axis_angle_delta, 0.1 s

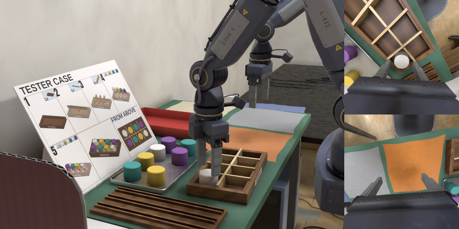R 412 -169 129, 0 0 -100, 0 100 0, 110. L 389 258 68, -1 0 -100, -80 60 0, 61. Base. Camera -7 1102 472, 48 -83 -28, -87 -50 -2

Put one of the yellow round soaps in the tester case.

right position: 0.0 0.0 0.0; rotation: 0.15 -0.99 -0.02 0.1
left position: 0.9 0.2 1.9
base: 0.0 0.0 0.0
